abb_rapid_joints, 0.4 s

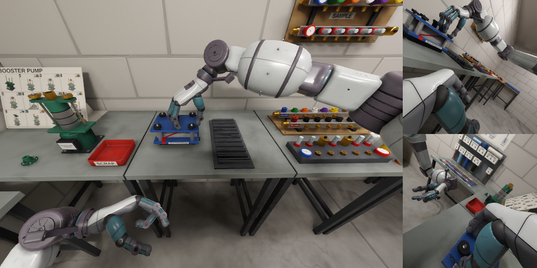R joints 130 32 -85 92 121 -70 -48, 722 41 938, 0 2 -100, -26 96 2, 59, tips 21 18 153, 33 97 155, 9 97 154. L joints 18 33 10 136 105 -72 11, 396 122 795, -46 -82 -35, -84 53 -14, 28, tips 22 -24 153, 22 -92 154, 9 -54 93. Torso joints 267. Base. Head -1 37. Camera 269 0 1229, 79 -2 -61, -3 -100 0
T_ROB_R: MoveAbsJ [130.2,32.0,-84.8,92.0,121.0,-69.8,-48.3], vmax, fine, tool0;
T_ROB_R: g_MoveTo 58.7;
T_ROB_R: Set_thumb [21.4,17.7,153.1];
T_ROB_R: Set_index [33.3,97.0,154.7];
T_ROB_R: Set_middle [9.1,96.7,154.5];
T_ROB_L: MoveAbsJ [17.7,32.5,10.1,135.6,105.5,-71.9,11.0], vmax, fine, tool0;
T_ROB_L: g_MoveTo 28.5;
T_ROB_L: Set_thumb [21.8,-24.1,153.1];
T_ROB_L: Set_index [21.9,-91.8,154.1];
T_ROB_L: Set_middle [8.7,-54.2,92.8];
Set_torso [267.2];
Set_base [0.0,0.0,0.0];
Set_head [-1.5,37.5];

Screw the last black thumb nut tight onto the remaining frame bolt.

T_ROB_R: MoveAbsJ [130.8,34.7,-85.7,94.7,120.7,-67.8,-45.8], vmax, fine, tool0;
T_ROB_R: g_MoveTo 50.8;
T_ROB_R: Set_thumb [22.3,18.4,153.1];
T_ROB_R: Set_index [33.3,88.6,154.7];
T_ROB_R: Set_middle [9.1,88.2,154.4];
T_ROB_L: MoveAbsJ [17.8,32.6,10.0,135.8,105.4,-71.8,11.1], vmax, fine, tool0;
T_ROB_L: Set_thumb [21.7,-24.8,153.1];
T_ROB_L: Set_index [21.9,-91.5,154.1];
T_ROB_L: Set_middle [8.6,-54.2,92.2];
Set_base [-0.2,-0.3,0.0];
